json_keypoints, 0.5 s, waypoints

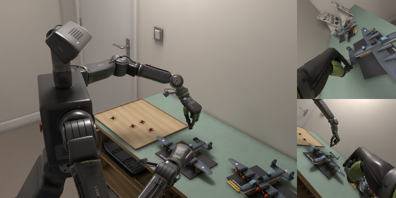R 440 -135 158, 45 47 -76, 55 53 65, 0, tips 21 44 80, 18 48 124, 6 44 74, -10 40 66, -22 38 59. L 616 165 115, 2 -7 -100, -49 87 -7, 0, tips 15 -39 124, 16 -53 125, 6 -45 62, -10 -43 55, -22 -42 50. Base. Camera -28 -1123 969, 28 85 -45, 95 -31 1
{"right": {"points": [386.4, -191.2, 249.7, 434.9, -140.7, 151.8, 445.8, -130.1, 164.7], "thumb": [20.8, 44.2, 80.4], "index": [17.7, 47.5, 124.5], "middle": [5.9, 43.8, 74.3], "ring": [-9.7, 40.0, 66.4], "little": [-22.4, 38.4, 59.3]}, "left": {"points": [613.4, 173.1, 235.2, 610.9, 173.6, 114.8, 620.7, 156.2, 116.1], "thumb": [14.9, -39.4, 124.1], "index": [16.4, -53.2, 125.4], "middle": [6.5, -45.0, 62.4], "ring": [-9.9, -43.4, 55.5], "little": [-21.9, -41.6, 50.4]}, "base": [0.0, 0.0, 0.000]}

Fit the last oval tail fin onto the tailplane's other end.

{"right": {"points": [386.3, -191.5, 249.9, 434.8, -140.9, 152.0, 445.7, -130.3, 164.9], "thumb": [20.7, 44.3, 80.5], "index": [17.1, 47.4, 124.6], "middle": [6.1, 43.9, 75.1], "ring": [-9.7, 40.0, 66.3], "little": [-22.4, 38.4, 59.2]}, "left": {"points": [626.7, 138.9, 207.3, 625.2, 140.6, 86.9, 633.8, 122.6, 88.2], "thumb": [16.0, -51.3, 119.6], "index": [18.2, -41.8, 120.8], "middle": [6.5, -45.0, 62.3], "ring": [-10.1, -43.7, 55.3], "little": [-21.5, -41.6, 50.3]}, "base": [0.0, -0.1, 0.000]}
